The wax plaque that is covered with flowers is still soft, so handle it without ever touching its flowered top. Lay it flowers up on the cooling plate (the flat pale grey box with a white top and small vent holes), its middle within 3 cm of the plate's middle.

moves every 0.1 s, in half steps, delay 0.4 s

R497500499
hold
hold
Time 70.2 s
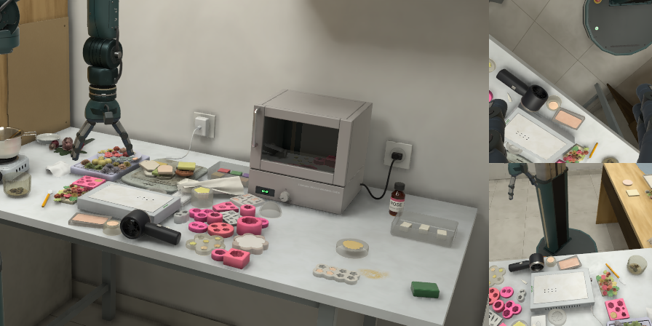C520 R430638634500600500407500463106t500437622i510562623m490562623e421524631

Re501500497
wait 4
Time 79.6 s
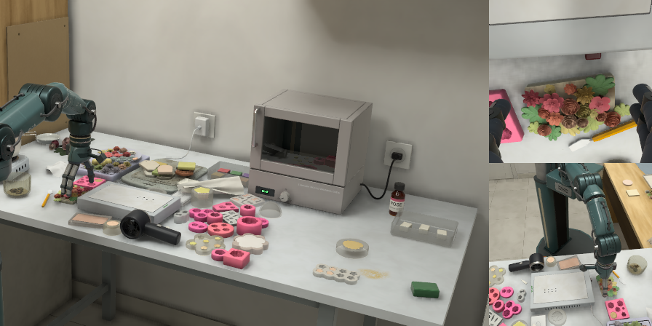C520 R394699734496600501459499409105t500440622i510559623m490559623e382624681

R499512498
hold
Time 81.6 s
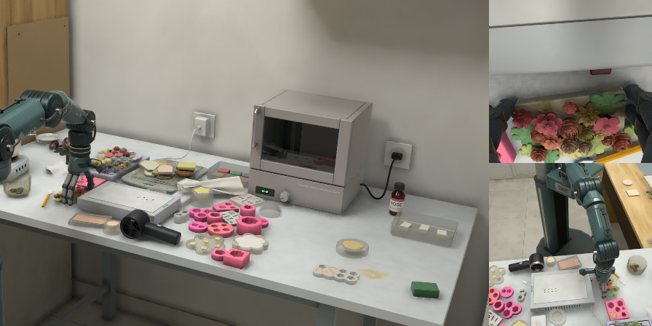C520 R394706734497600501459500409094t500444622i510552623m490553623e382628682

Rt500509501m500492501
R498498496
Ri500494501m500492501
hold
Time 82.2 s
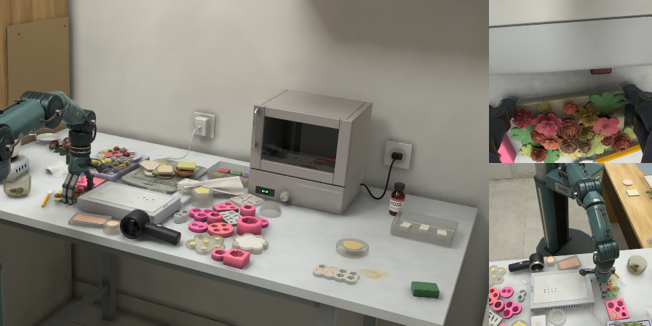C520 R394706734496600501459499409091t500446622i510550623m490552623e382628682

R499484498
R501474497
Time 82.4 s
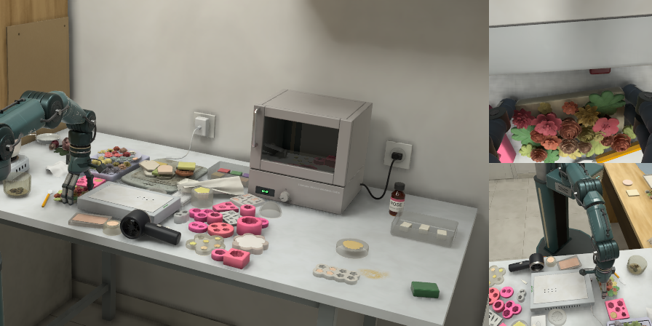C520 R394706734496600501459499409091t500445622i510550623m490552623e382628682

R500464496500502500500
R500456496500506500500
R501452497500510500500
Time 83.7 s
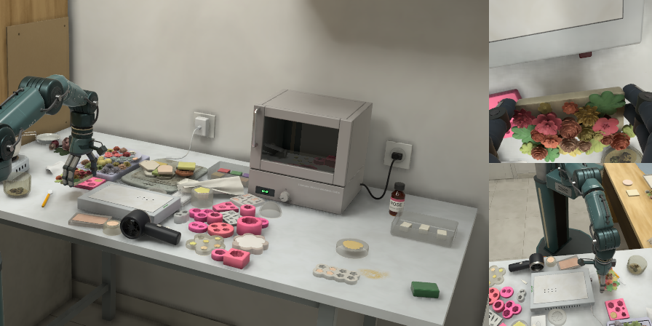C520 R396692734497600501450499413091t500446622i510550623m490552623e383619680

R580488463501518502500
R589490458500516500500
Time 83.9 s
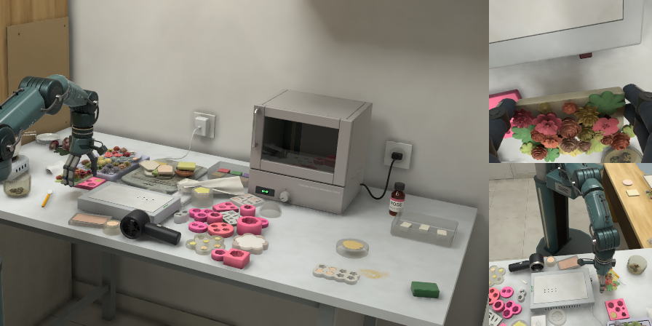C520 R397691733497600501449499414091t500446622i510550623m490552623e384618679

R590492457500516500500
R589498458500516500500
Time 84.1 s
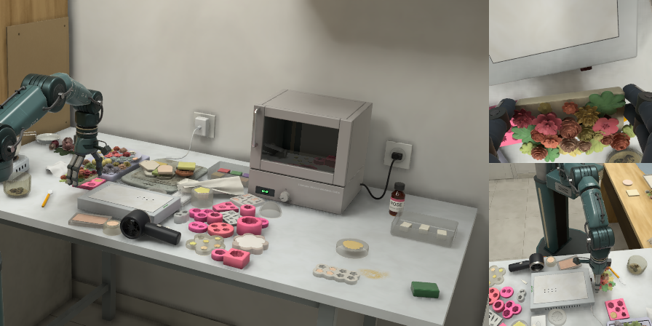C520 R406690729496600502443499418091t500446622i510550623m490552623e388616677

R587504459500516500500
R578508464499516498500
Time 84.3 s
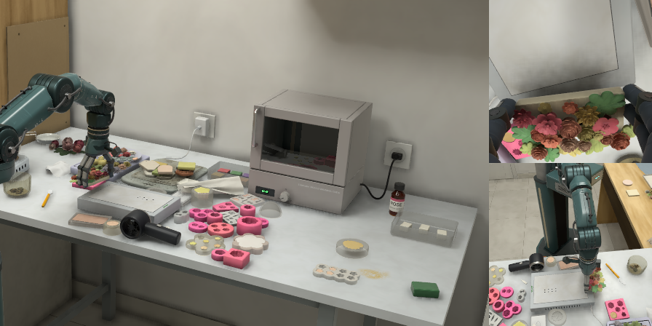C520 R413689726496600502439499421091t500446622i510550623m490552623e393615674

R563512470499516498500
R541516479500516500500
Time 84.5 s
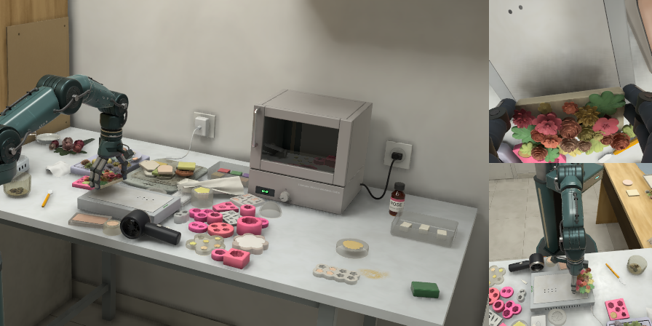C520 R423689722496600502434499425091t500446622i510550623m490552623e398616672

R525518486502514499500
R510516492502508499500
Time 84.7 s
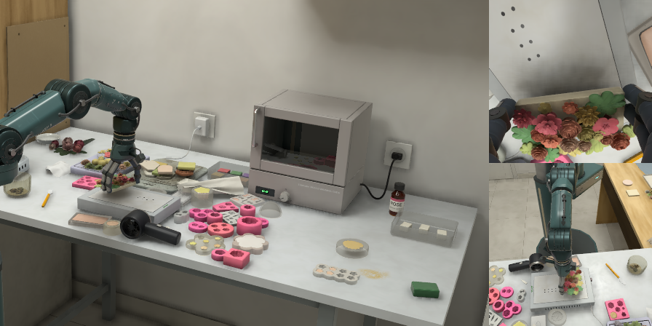C520 R432690718497600502430499429091t500446622i510550623m490552623e403619669

R503512496
R499508498
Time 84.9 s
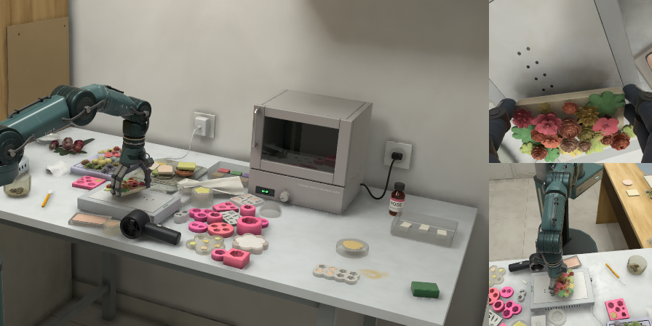C520 R437692716497600502426499433091t500446622i510550623m490552623e406622668

R499506498
hold
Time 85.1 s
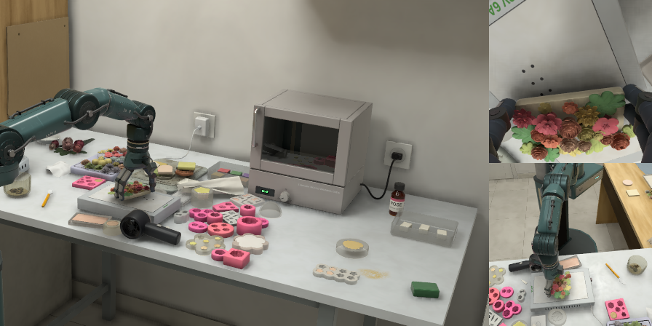C520 R438694715497600503424499436091t500446622i510550623m490552623e407623668

hold
hold
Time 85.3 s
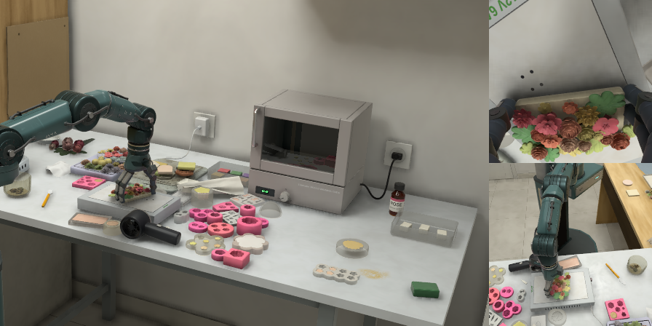C520 R438695715497600503423499436091t500446622i510550623m490552623e407624668

Rt500504501i500497501m500496501
Rt500501500i500500501m500500501
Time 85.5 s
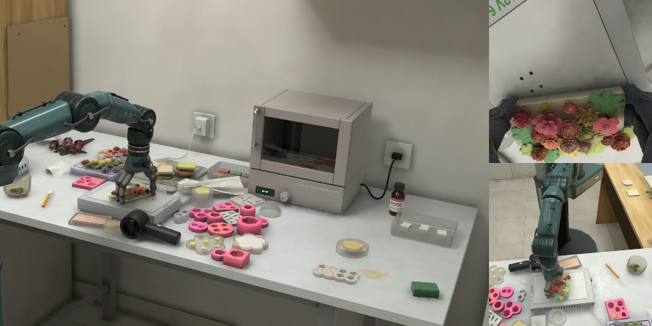C520 R438696715497600503423500436091t500446622i510550623m490552623e407625668

Rt500498500i500501500m500502500
Rt500497500i500502500m500502500
Rt500496500i500504500m500503500
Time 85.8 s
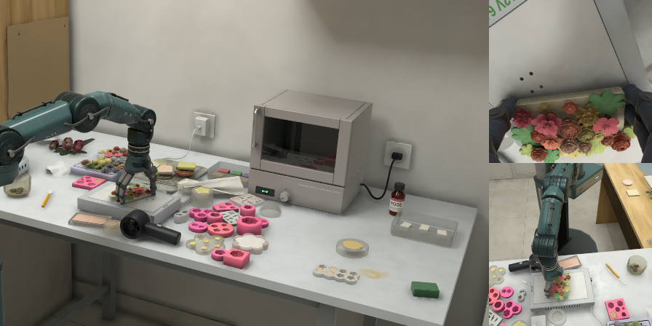C520 R438696715497600503424500436092t500445622i510551623m490553623e407624668

Rt500495500i500508500m500506500
Rt500497500i500506500
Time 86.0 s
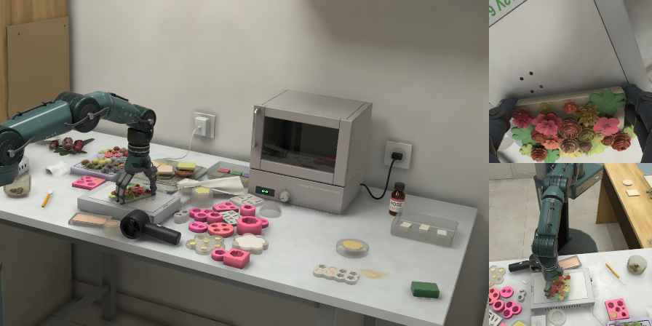C520 R438696715497600503424500436096t500443622i510552623m490554623e407624668

Rm500502500
hold
hold
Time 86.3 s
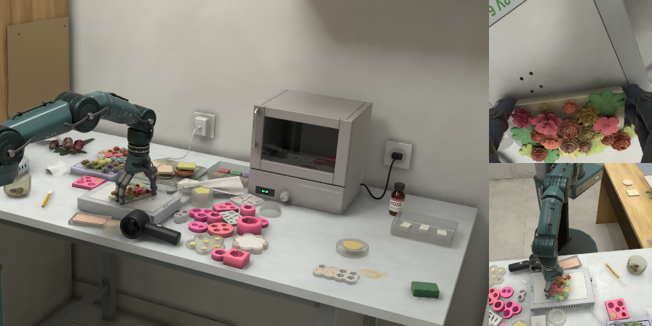C520 R438696715497600503424500436100t500441622i510555623m490556623e407624668

R498494496
R498486496
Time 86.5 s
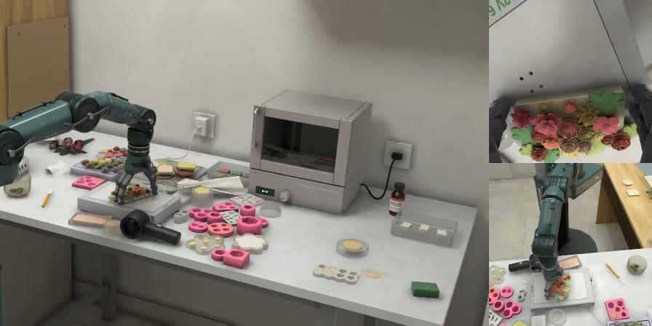C520 R438696715497600503424499436106t500439622i510560623m490560623e407624668

R498474496
R501460497
R501446497507500496500e502456483
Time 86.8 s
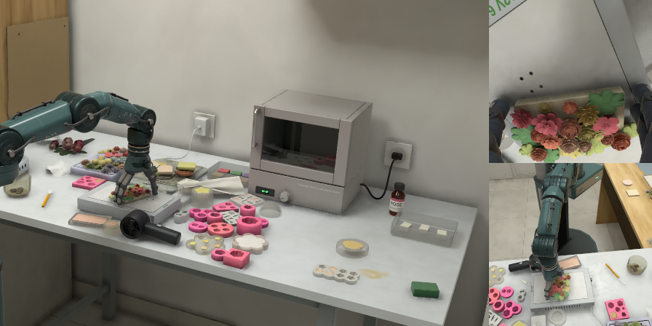C520 R438695715497600503424500436106t500439622i510560623m490560623e407624668

R498440496517500489500e499420462
R496436493524500482500
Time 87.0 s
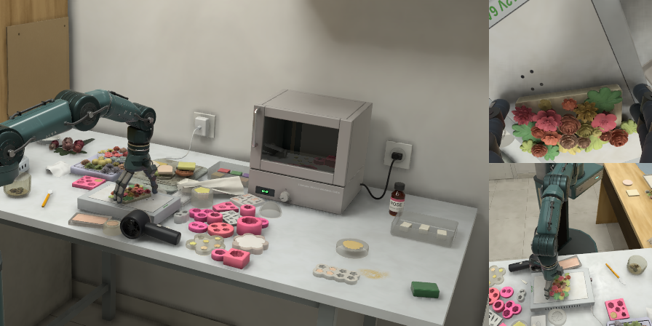C520 R438693715497600503424499436106t500439622i510560623m490560623e407622668

R496434493528500480500
R494438494531500481500
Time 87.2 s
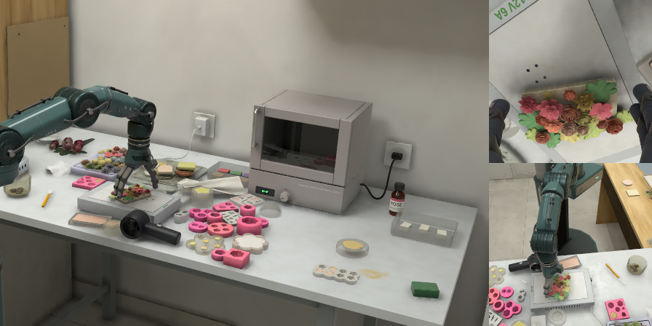C520 R439688715498600505424502435106t500439622i510560623m490560623e407618666

R497442495531500481500
R497446495530500479500
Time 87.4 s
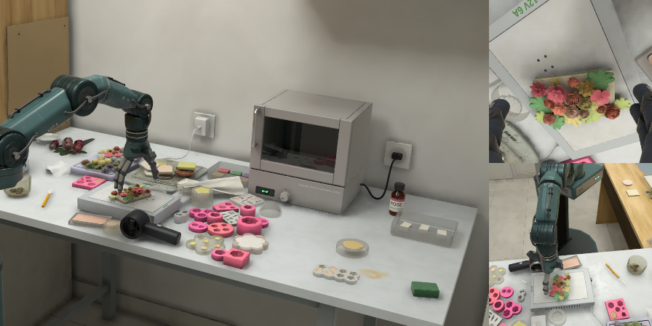C520 R439681715505599513424512436106t500439622i510560623m490560623e406608661

R498450496530500479500
R498456496528500480500
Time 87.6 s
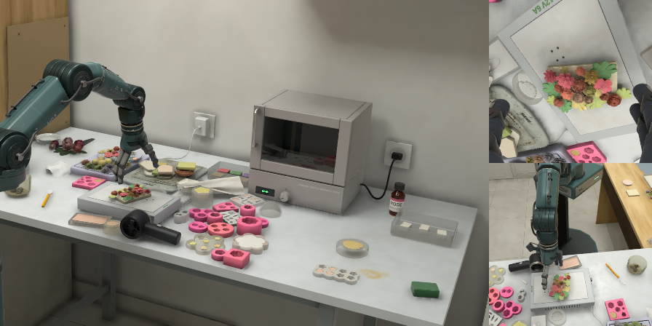C520 R438674715512596524425525438106t500439622i510560623m490560623e403599655

R498466496522500486500
R496478497515500490500
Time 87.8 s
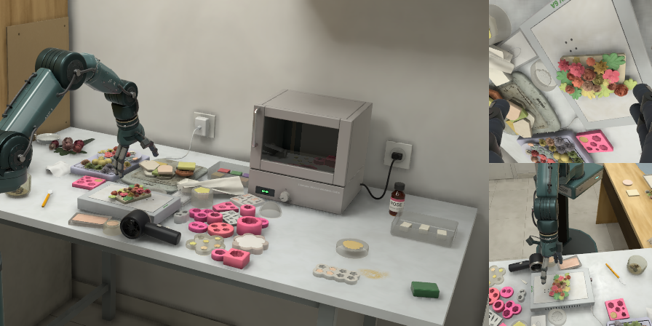C520 R438667715521590537429540443106t500439622i510560623m490560623e401592650

R497490499
hold
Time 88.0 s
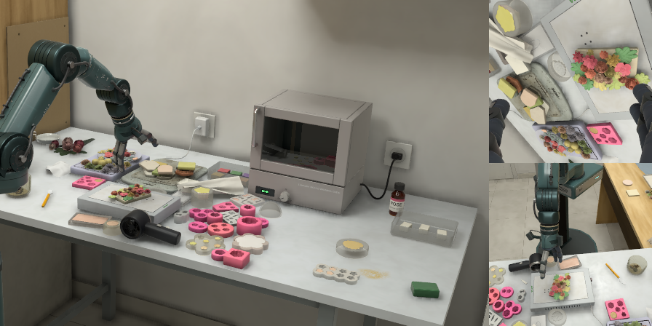C520 R439664715526586544431548446106t500439622i510560623m490560623e399588645

R498498501
hold
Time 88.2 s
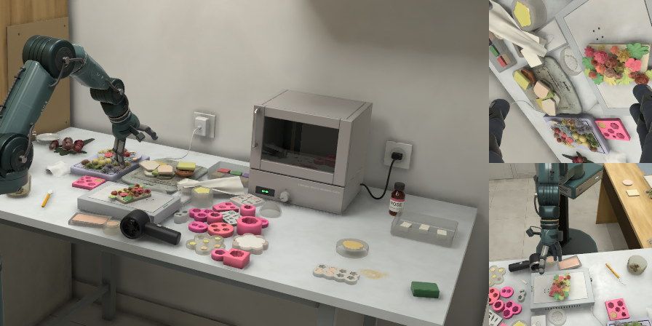C520 R439661714529582549433554449106t500439622i510560623m490560623e397586643

hold
hold
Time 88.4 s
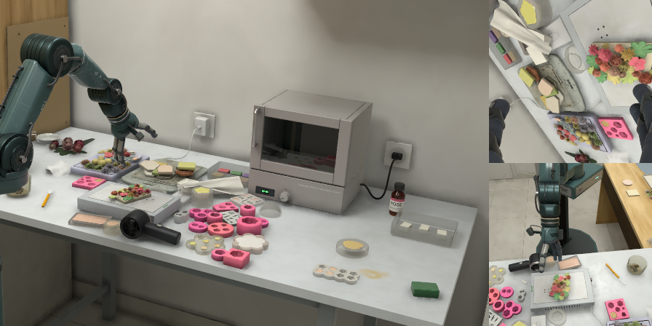C520 R438661714530582550433555450106t500439622i510560623m490560623e397586642

hold
hold
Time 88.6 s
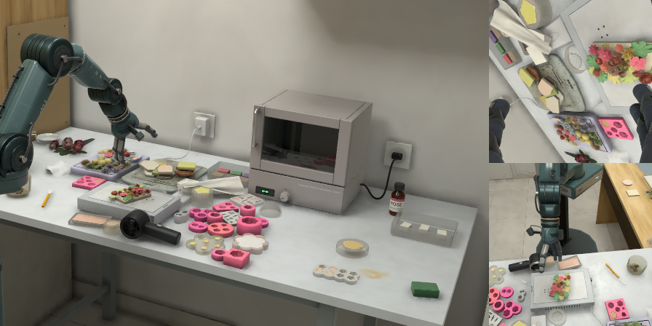C520 R438661715530582549433555450106t500439622i510560623m490560623e397586643

hold
hold
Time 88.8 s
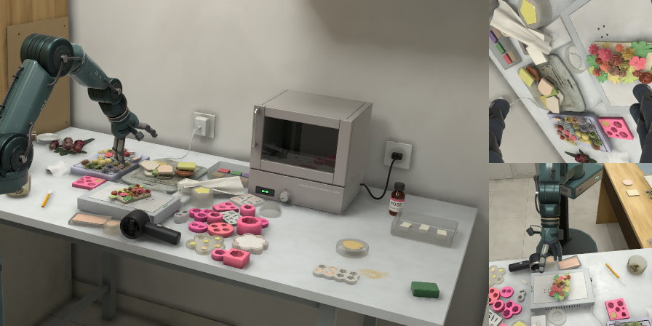C520 R438661715530582549433555450106t500439622i510560623m490560623e397586643

hold
hold
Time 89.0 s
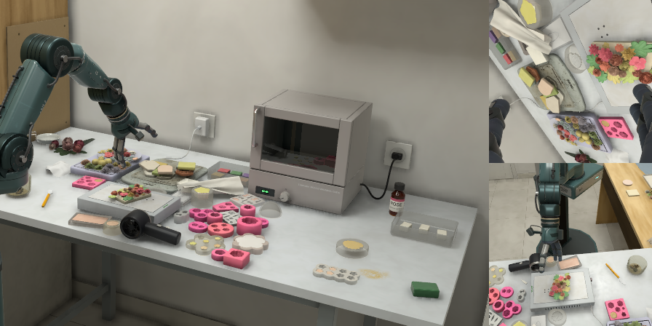C520 R438661715530582549433555450106t500439622i510560623m490560623e397586643

hold
hold
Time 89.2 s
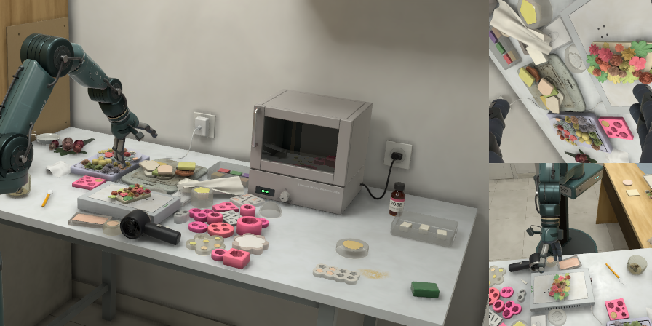C520 R438661715530582549433555450106t500439622i510560623m490560623e397586643

done
